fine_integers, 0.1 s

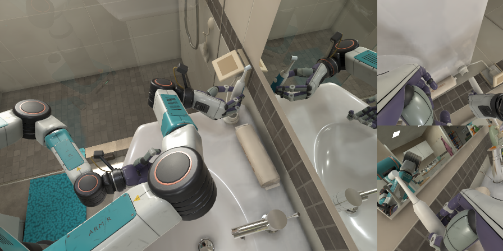R 691 -311 1065, 89 -38 -26, -40 -92 -4, 22, tips 16 28 122, 21 66 123, 4 65 123, -12 60 119, -28 61 108. L 447 -219 1008, 76 -47 44, -32 32 89, 24, tips 16 -18 106, 16 -78 105, 6 -36 87, -9 -32 78, -19 -32 70. Camera 263 -408 1633, 41 25 -88, 51 -86 -1
69067,-31076,106547,22745,-5081,17585,2243,1551,2842,12153,2131,6641,12323,392,6529,12309,-1177,5969,11869,-2802,6134,10800,44730,-21869,100825,9719,6117,8183,2352,1640,-1841,10600,1627,-7763,10520,605,-3623,8697,-903,-3185,7810,-1850,-3203,6980

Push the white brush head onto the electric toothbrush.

69432,-31463,105956,22437,-4140,17617,705,1620,5464,11060,2039,4799,11832,410,5607,12004,-1225,5773,11832,-2795,6129,10811,44733,-21859,100831,9719,6117,8184,2369,1630,-1792,10573,1675,-7801,10507,599,-3619,8701,-908,-3174,7766,-1835,-3222,7037
